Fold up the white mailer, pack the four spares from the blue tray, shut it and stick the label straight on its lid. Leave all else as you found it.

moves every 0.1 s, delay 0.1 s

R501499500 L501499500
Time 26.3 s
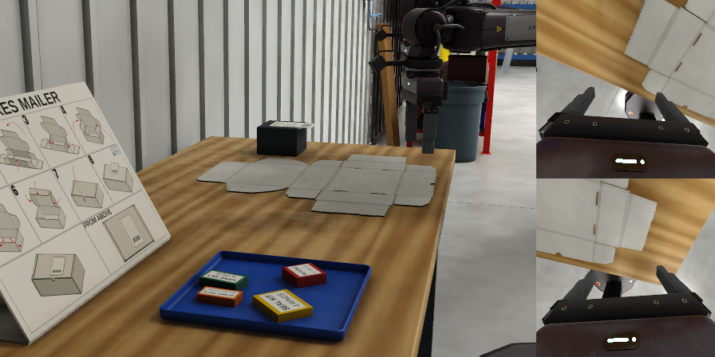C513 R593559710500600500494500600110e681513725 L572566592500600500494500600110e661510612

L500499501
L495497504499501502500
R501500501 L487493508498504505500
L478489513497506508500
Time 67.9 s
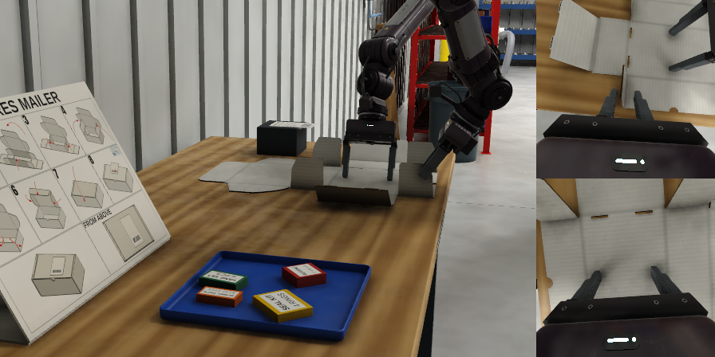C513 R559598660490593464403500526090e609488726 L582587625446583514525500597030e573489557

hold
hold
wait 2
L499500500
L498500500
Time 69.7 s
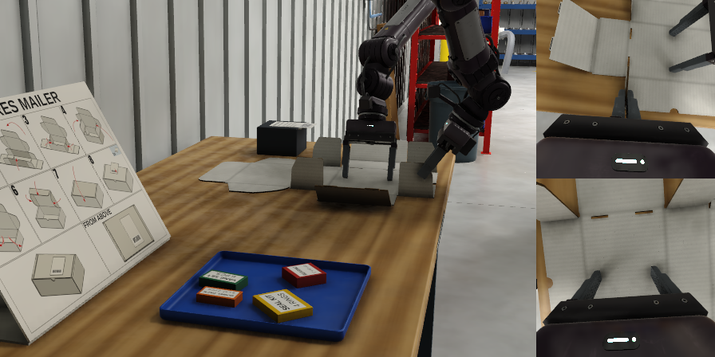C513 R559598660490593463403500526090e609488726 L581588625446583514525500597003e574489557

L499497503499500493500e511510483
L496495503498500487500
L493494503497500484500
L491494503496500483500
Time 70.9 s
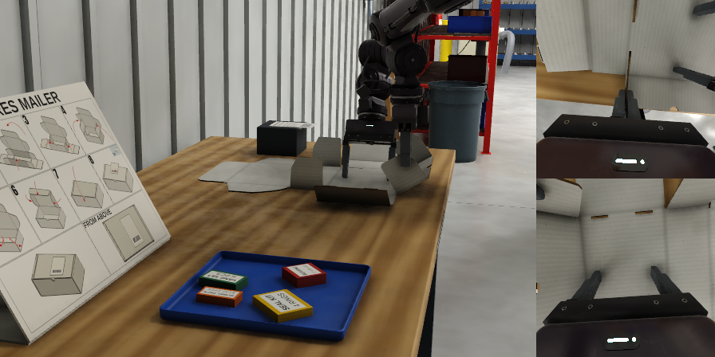C513 R558598660490593463403500526090e609488726 L573583627508600498525500597003e573490560

L485502505498500488500e491489524
L482503505499499494500e492489522
L480506506500499499500e494490519
L479508506e495491518
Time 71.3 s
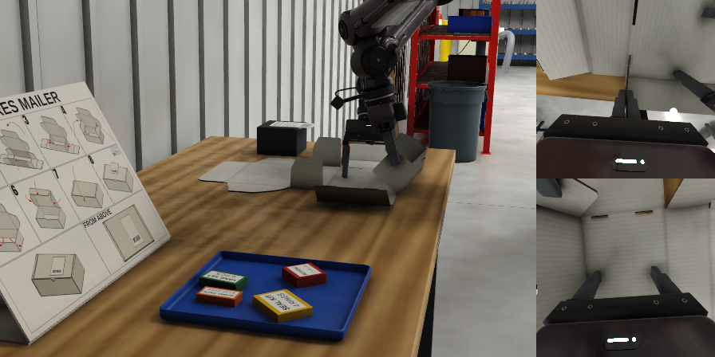C513 R558598660490593463403500526090e609488726 L568582629528596492526500597003e569485571

L480510506e497496516
L481512506
L484512505
L487511504
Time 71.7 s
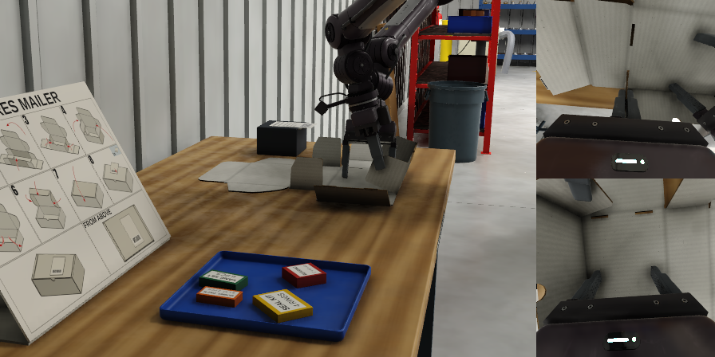C513 R558598660490593463403500526090e609488726 L561585631529596492526500597003e567483578

L492508503
hold
hold
L498503501
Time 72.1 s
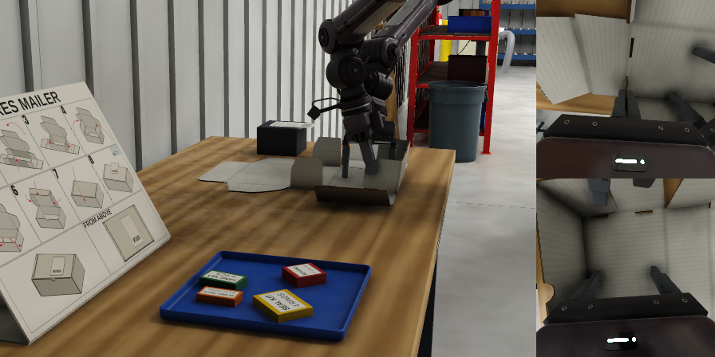C513 R558598660490593463403500526090e609488726 L558588632528596493526500597003e568484581

hold
hold
L499503501500500501528
hold
hold
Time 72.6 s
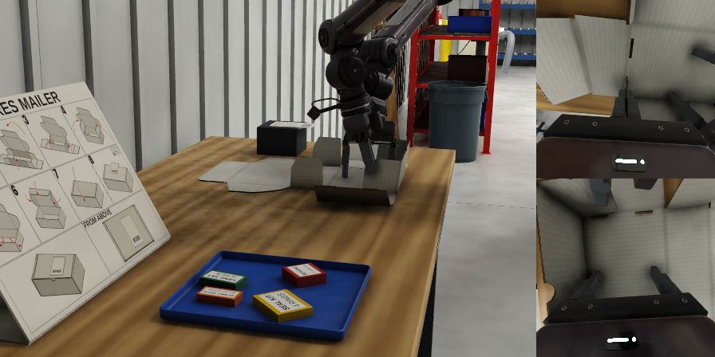C513 R558598660490593463403500526090e609488726 L557588632528596492526500597002e568484581

hold
hold
hold
L498499499
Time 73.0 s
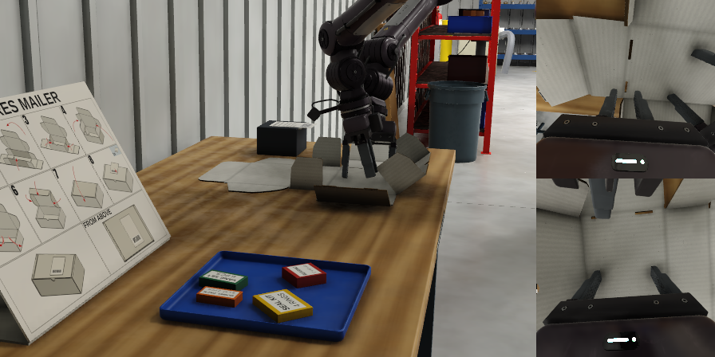C513 R558598660490592463403500526090e609488726 L557589632527596493526500597030e568485581

L483494504501499504500
L464488509502500508500
L454489512503500510500
L452496512503500510500
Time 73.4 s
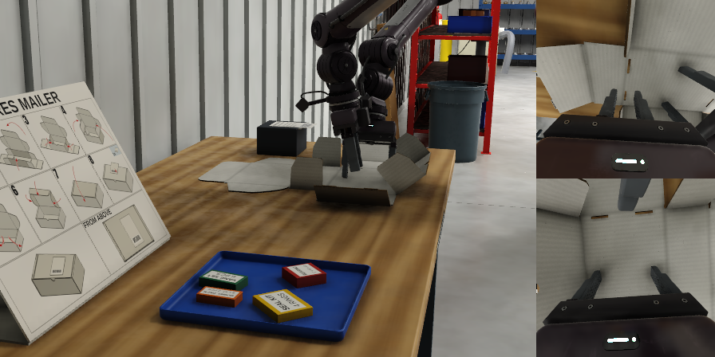C513 R558598660490593463403500526090e609488726 L546585635519598495525500597030e567483583

L454504511502500510500
L458509511502500509500e504504531
L463511510502500508500
L466510508502500508500
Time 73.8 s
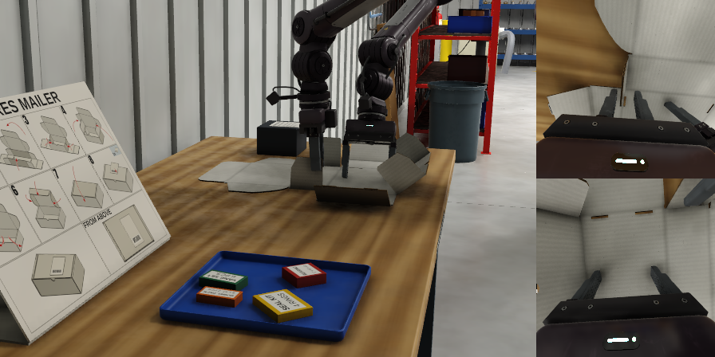C513 R558598660490593463403500526090e609488726 L527588640506600498525500597030e568483593

L479507505
L493502501501500502500
hold
hold
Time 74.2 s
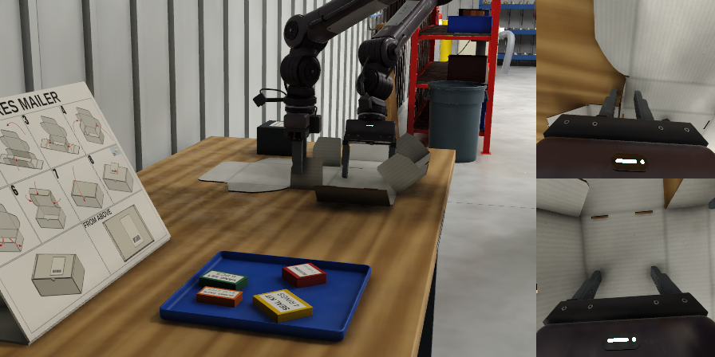C513 R558598660490592463403500526090e609488726 L519590642500600500525500597030e571485601

hold
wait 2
L502500499
hold
hold
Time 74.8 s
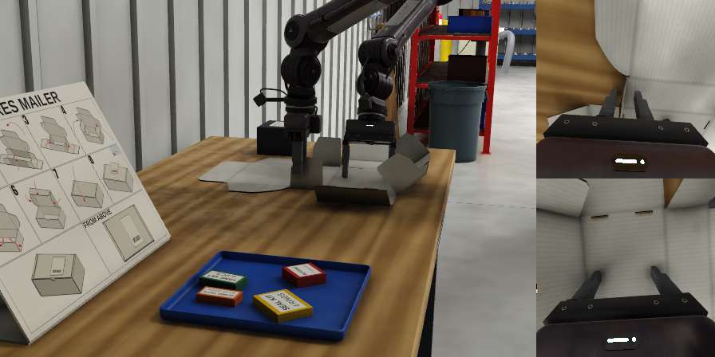C513 R558598660490592463403500526090e609488726 L519590642500600500525500597030e570485600

L500500499500500500470
hold
hold
hold
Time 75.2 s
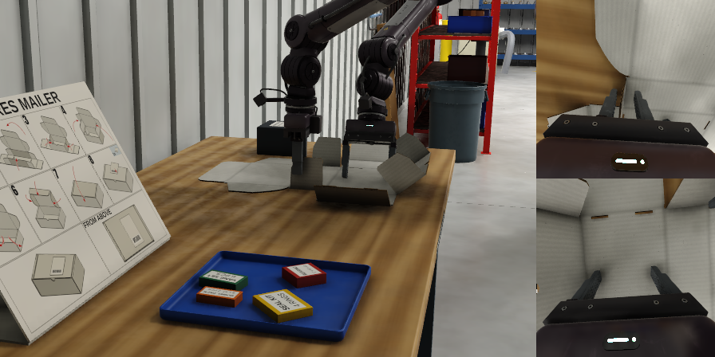C513 R558598660490592463403500526090e609488726 L519590642500600500525500597030e570485600

hold
hold
hold
L504499499501500504500
